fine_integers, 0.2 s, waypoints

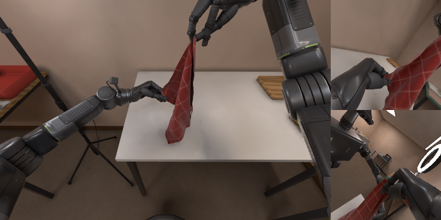R 485 -92 1214, -17 44 -88, -41 78 47, 0, tips 9 59 117, 20 37 120, 4 67 125, -13 52 122, -27 54 109. L 549 2 974, -30 -91 -28, -92 36 -18, 0, tips 15 -41 126, 21 -51 126, 4 -48 126, -12 -47 122, -27 -49 109. Base. Head 0 42. Camera 112 0 1349, 69 0 -72, 0 -100 0
48468,-9185,121429,7028,-28992,-7409,0,891,5926,11665,1972,3718,12013,446,6723,12536,-1287,5195,12153,-2742,5405,10921,54873,175,97350,10044,-17034,9797,0,1470,-4108,12580,2123,-5147,12598,423,-4814,12594,-1238,-4653,12187,-2703,-4876,10872,0,0,0,1,7320

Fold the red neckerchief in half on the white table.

48456,-9173,121469,7034,-28992,-7407,0,1957,7954,10303,1810,2662,11381,449,5688,12144,-1288,5191,12153,-2743,5400,10921,55543,1805,98392,10333,-17423,9817,0,1692,-6549,11639,1958,-3677,11975,469,-4220,12291,-1237,-4721,12185,-2708,-4918,10919,-2,9,1,-28,7312
